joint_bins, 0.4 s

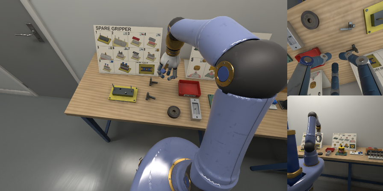R joints -22 20 6 93 -2 66 -24, 475 207 167, 0 1 -100, 62 78 1, 22, tips 0 -19 146, 17 9 146, -17 9 147. Torso joints 531. Base. Head 19 57. Camera 7 174 663, 52 18 -83, 33 -94 0

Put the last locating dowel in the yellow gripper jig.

166 126 117 128 134 129 79 39 128 128 128 128 128 128 128 128 128 128 128 128 128 128 128
